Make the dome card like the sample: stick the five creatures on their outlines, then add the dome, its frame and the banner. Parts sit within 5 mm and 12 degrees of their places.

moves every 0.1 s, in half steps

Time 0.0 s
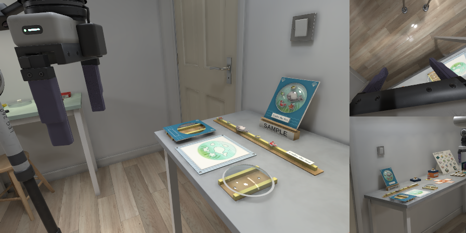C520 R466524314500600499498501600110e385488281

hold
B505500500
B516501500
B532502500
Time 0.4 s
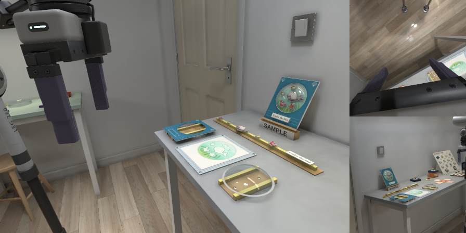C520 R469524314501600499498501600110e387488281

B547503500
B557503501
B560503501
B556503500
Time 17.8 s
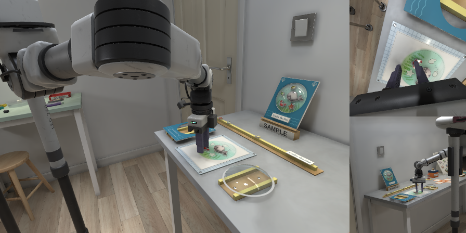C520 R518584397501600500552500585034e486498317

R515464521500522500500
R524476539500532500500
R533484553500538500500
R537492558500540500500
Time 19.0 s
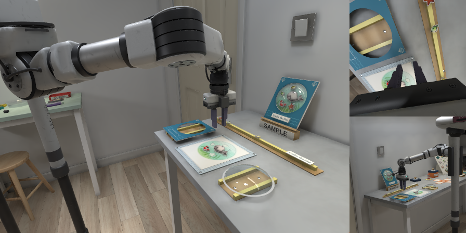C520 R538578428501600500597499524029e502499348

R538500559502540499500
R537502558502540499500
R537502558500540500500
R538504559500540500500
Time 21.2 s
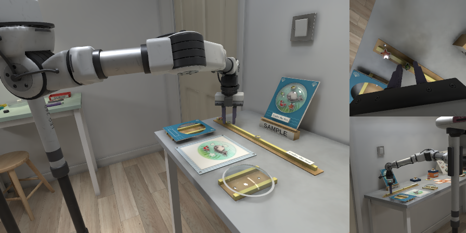C520 R553585449501600500594499465029e505508375

R500500500
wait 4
R500500500500500500497
hold
hold
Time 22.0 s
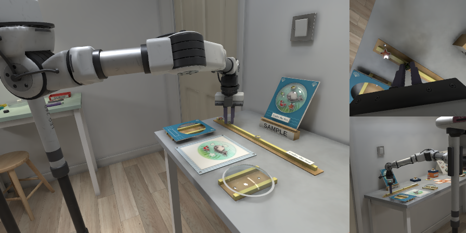C520 R553585449501600500594499465015e505508375

R500488500
R499478496
R484472474500496500500
R468476448500490500500
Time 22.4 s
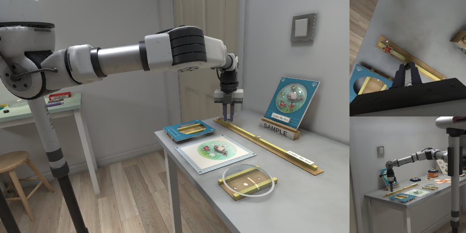C520 R551581446501600500594499467015e505505372

R454484421500486500500
R445492408500484500500
R439498400500484500500
R439500400500484503500
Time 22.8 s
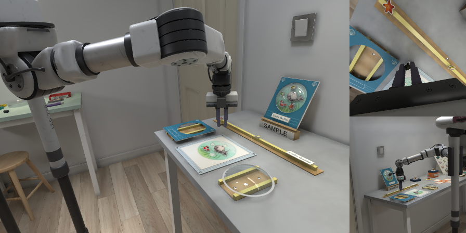C520 R539579428502600500597498477015e502499351

R439506400500482503500
R441512406501482502500
R455522429500486500500
R474526459498488501500
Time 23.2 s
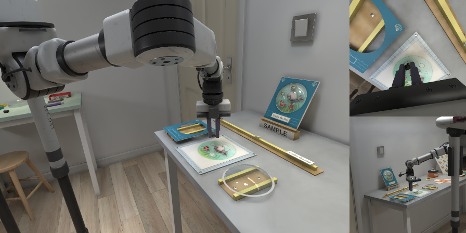C520 R529582411502600500599498488015e496497332

R489520483
hold
hold
hold
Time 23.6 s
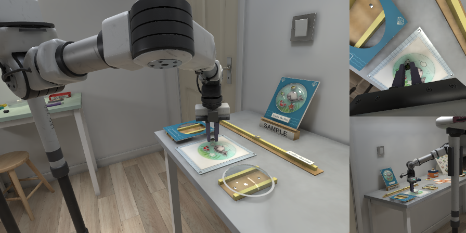C520 R528584410501600499600499491015e495498331

R501510502
R500518500
R500518500
R500512500500500500505
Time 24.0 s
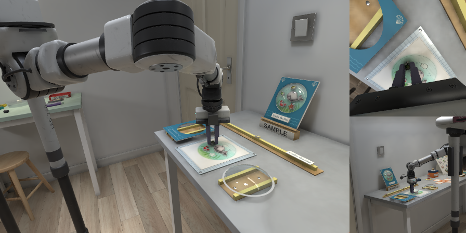C520 R528587410501600499600499491015e495499331

hold
R500504500
hold
hold
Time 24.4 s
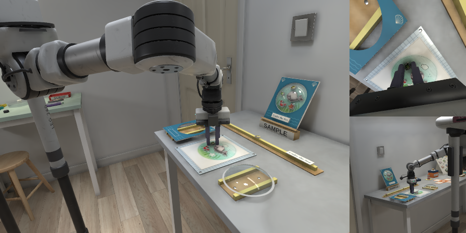C520 R528588410501600499600499491020e496500331

hold
R500498500
R500488500
R503480500
R514482499
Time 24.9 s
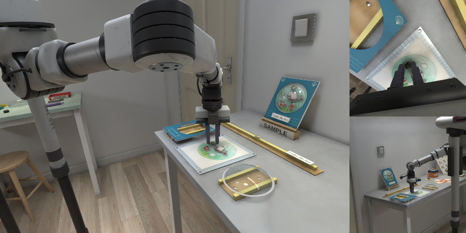C520 R528586410501600499600499491020e495498331

R526494497
R522504498
R510512500
R501512502
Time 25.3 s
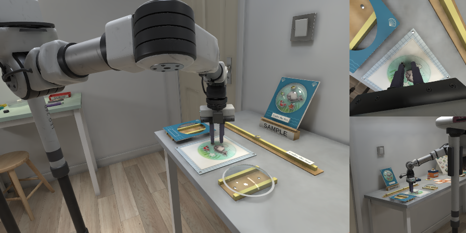C520 R532586409501600499600499491020e496499332

R500510500
hold
hold
hold
R500486500
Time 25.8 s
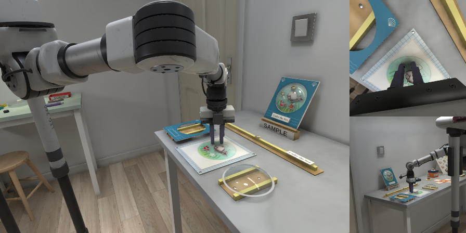C520 R532587409501600499600499491020e496500332

R500468503500500500517
R506458523502502499500
R512462547500504500500
R521474576500504500500
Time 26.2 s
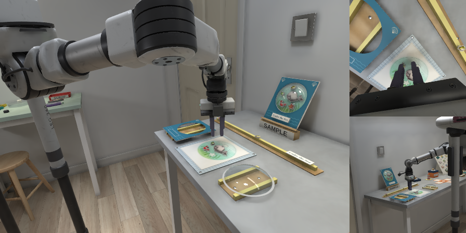C520 R533580414501600500599499489021e497497335

R526486595500504500500
R526496605500506500500
R528500607500506500500
R528502607499506498500
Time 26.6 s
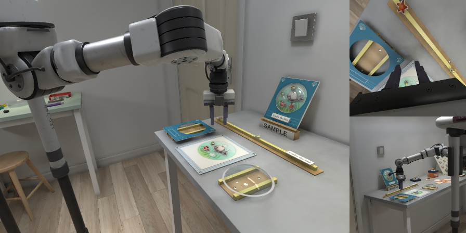C520 R539578434501600500599499486037e503499354

R529502605499506498500
R528504607502506499500
R527506599502506499500
R520512579
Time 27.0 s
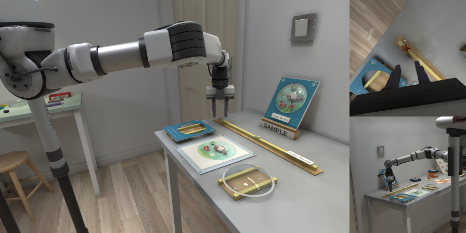C520 R544578456501600500598499481037e505503376

R513516551499504498500
R508510522
R504504507
hold
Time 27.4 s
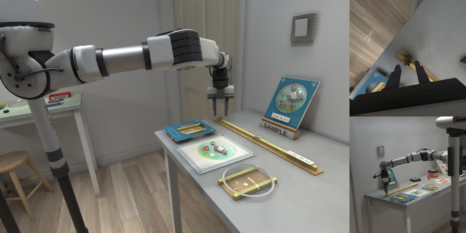C520 R546580463501600499598499480037e504506385

hold
R502510499502498499500
R503520500502496499500
R501524502500496500500
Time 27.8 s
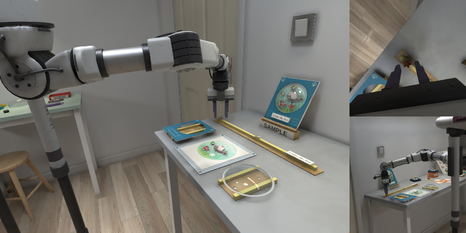C520 R547583463502600500598498481037e504507384

R500518503
R500510500
hold
hold
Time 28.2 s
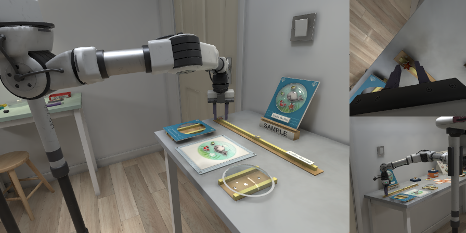C520 R547585463501600500598498482037e504508385

R500500500500500500483
hold
hold
hold
hold
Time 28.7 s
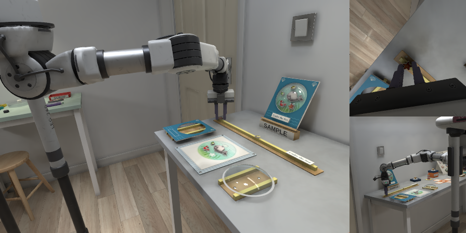C520 R547585463501600499598498482023e504508385

hold
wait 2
R500490500
R499478496
R493472475500504500500
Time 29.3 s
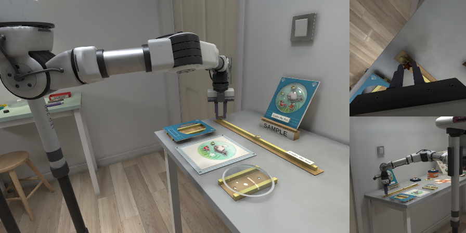C520 R547583462501600499598498482023e504507385

R484476449500506500500
R478484422500508500500
R473492406501510502500
R470498400501510502500
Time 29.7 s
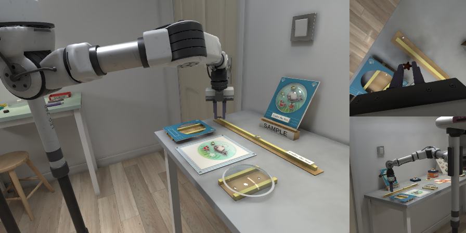C520 R542579448502600500597498476023e505502368

R469500399501510502500
R469498399500510500500
R469498399498510501500
R470500400498510501500
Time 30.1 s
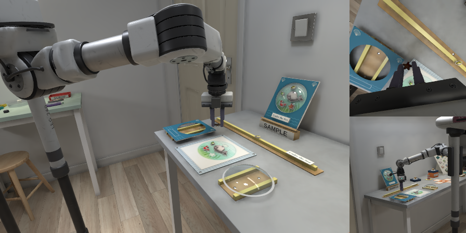C520 R536579428502600500595498470023e501497347

R470500400498510501500
R470500400501510502500
R470500400501510502500
R470506400500510500500
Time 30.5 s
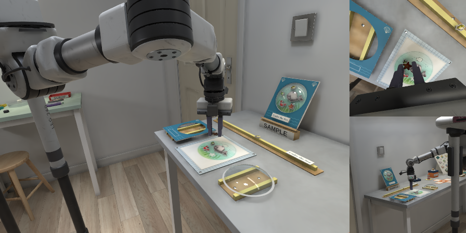C520 R529579407502600500593499463023e493494329

R471514408500510500500
R478522432498510501500
R487526459498508501500
R495520484
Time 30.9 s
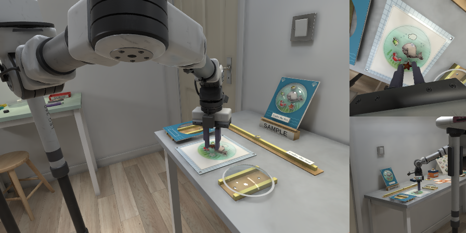C520 R525583393502600500590498457023e486493318

hold
R500500500500500500500
hold
R500502500
R500510500
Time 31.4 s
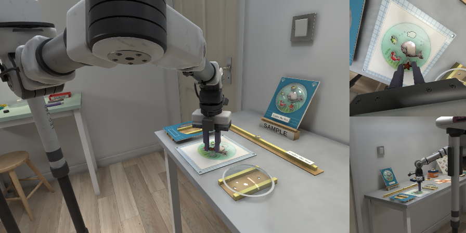C520 R524584392502600500590498456023e486494317

R502516499
R502518499
R500514500500500500505
hold
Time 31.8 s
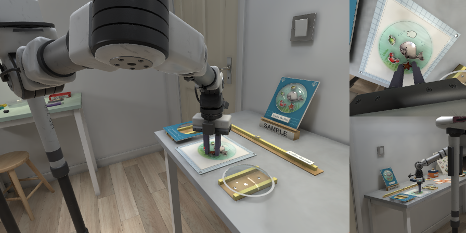C520 R525587392501600500590499456023e486496317

hold
hold
R500500500
hold
R500498500
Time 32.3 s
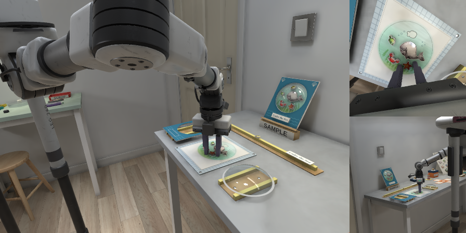C520 R524588392502600500590498456028e486496317

R500488500
R498480501
R485484510
R471494518
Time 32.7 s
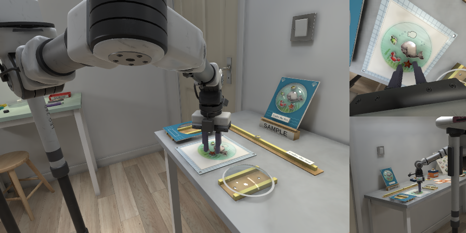C520 R524585393502600500590498456028e486494317

R476504515
R489510506
R498512501
R500510500
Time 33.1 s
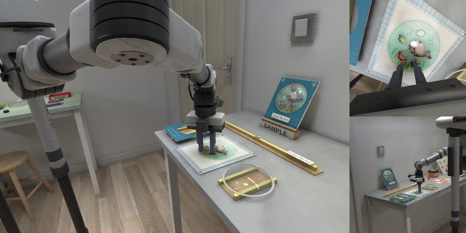C520 R520586395502600499590498456028e487494318

R500506500
hold
hold
R500504500
hold
R500506500
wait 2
R500486500
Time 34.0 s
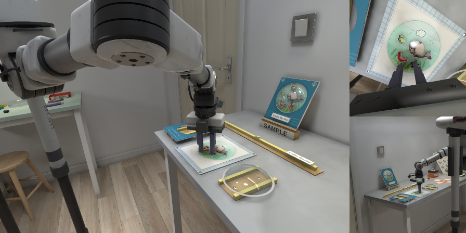C520 R520587395502600499590498456028e487495318

R504470502501500502506
R522458508500502500500
R543460514
R569472524500504500500
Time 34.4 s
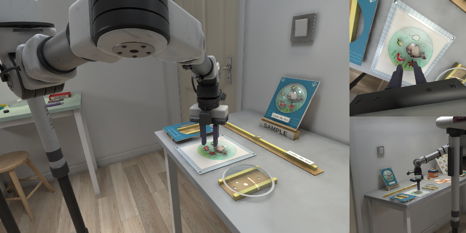C520 R525580396502600499589498455030e487492320

R587488530500504500500
R596496535500506500500
R597500537500506500500
R597502534500506500500
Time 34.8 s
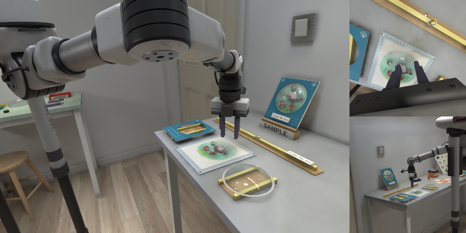C520 R543578403501600500588499452034e494495331

R597502534
R597504534499504498500
R593508535499506498500
R573512526
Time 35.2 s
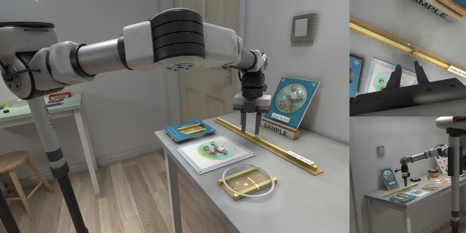C520 R563578409500600499586499449034e501501346

R547516516500504497500
R523512507
hold
hold
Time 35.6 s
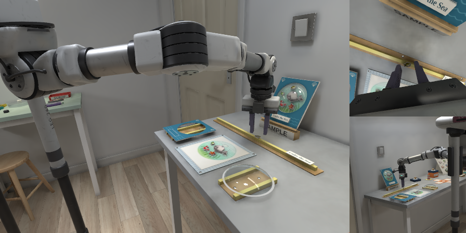C520 R569580412501600500585499447034e503504352

hold
R500510500500492500500
R500520500500484500500
R500524500500486500500
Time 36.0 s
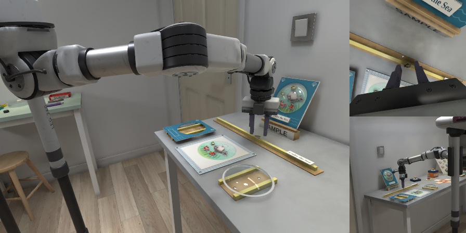C520 R569582412501600500588498452034e503506352

R500518500
R498510501
hold
hold
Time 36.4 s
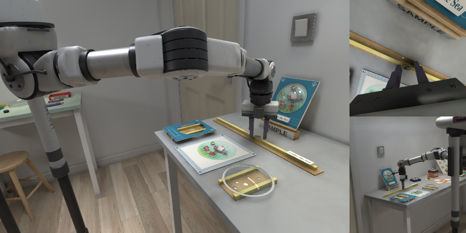C520 R569585412502600500589498454034e503507352

R500500500500500500484
hold
hold
hold
hold
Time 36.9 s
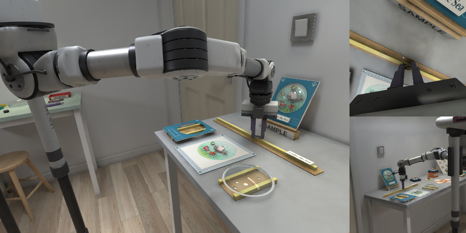C520 R569585412502600500589498454020e503507352

hold
hold
R501500502500500500497
hold
hold
